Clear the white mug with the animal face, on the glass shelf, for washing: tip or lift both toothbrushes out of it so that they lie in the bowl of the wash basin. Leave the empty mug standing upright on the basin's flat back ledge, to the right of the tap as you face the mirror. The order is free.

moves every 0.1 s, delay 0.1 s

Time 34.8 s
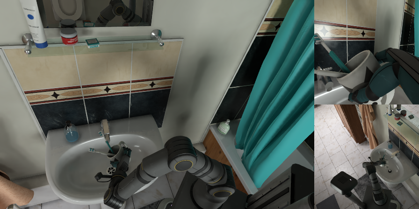C546 R482717366462563568560461570064t513501604i517578605m503578605e532641330

R496560501491492479500
R497552501491492479500
R498542502492492479500
R499528503492492479500
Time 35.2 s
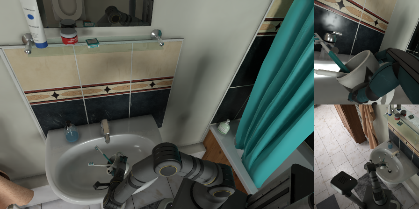C546 R481737366474577558542455579064t513501604i517578605m503578605e525651332

R499515504492493479500
R499507505492493479500
R499504505492493478500
R498503504492492478500
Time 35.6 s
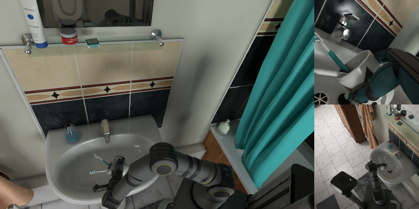C546 R481743366489586551525453585064t513501604i517578605m503578605e525652334

R498502504491493479500
R498502505491493479500
R498501505492493479500t500532497
R498501505492492479500
